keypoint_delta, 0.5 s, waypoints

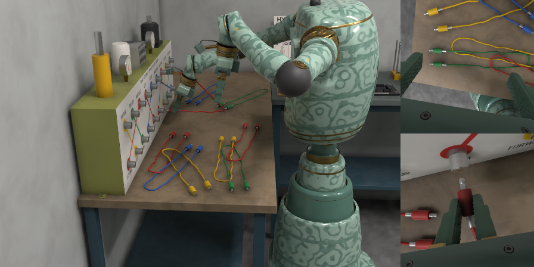R -126 684 1897, -43 90 4, 11 1 99, 17. L 45 474 1450, -18 98 2, 12 0 99, 110. Base. Camera 1586, -1 39 92, 100 3 0

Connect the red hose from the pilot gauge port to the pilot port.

R482501502498499517494499484 L500500500
